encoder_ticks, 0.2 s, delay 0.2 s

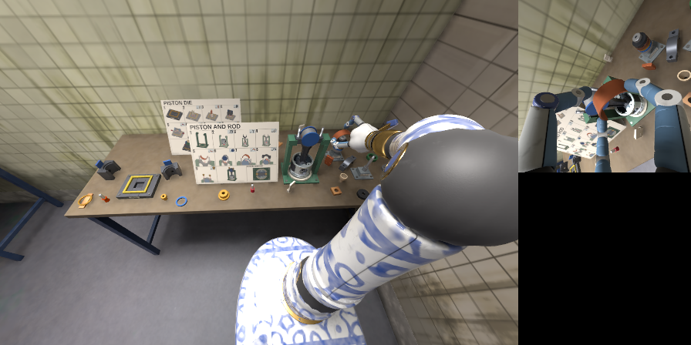R joints 26 0 -18 125 -97 -37 -108, 506 -223 341, 85 0 -52, -52 1 -85, 62, tips 0 -29 145, 40 18 146, -40 18 147. Torso joints 573. Base. Camera 16 144 752, 63 -5 -77, -8 -100 0
2341,2050,1840,3473,947,1628,818,62,0,-29,145,40,18,146,-40,18,147,573,0,0,2048

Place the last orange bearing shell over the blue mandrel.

2244,2062,1934,3431,979,1795,915,47,0,-29,145,26,15,145,-26,15,145,573,0,0,2048
